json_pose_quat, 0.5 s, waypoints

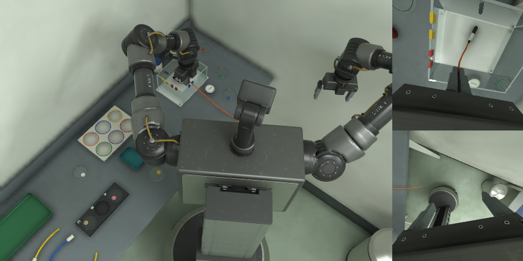R 434 -365 1091, 0 0 -100, 0 -100 0, 110. L 583 210 912, 0 0 -100, 82 -57 0, 3. Base. Camera -490 101 2394, 49 3 -87, 8 -100 1
{"right": {"position": [0.434, -0.365, 1.091], "rotation": [0.000, -1.000, 0.000, 0.000], "gripper": 0.110}, "left": {"position": [0.583, 0.210, 0.912], "rotation": [0.001, -0.885, -0.466, -0.001], "gripper": 0.003}, "base": [0.000, 0.000, 0.000]}

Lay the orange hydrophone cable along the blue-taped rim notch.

{"left": {"position": [0.584, 0.210, 0.896], "rotation": [0.001, -0.886, -0.464, -0.001], "gripper": 0.000}, "base": [0.000, 0.000, -0.001]}
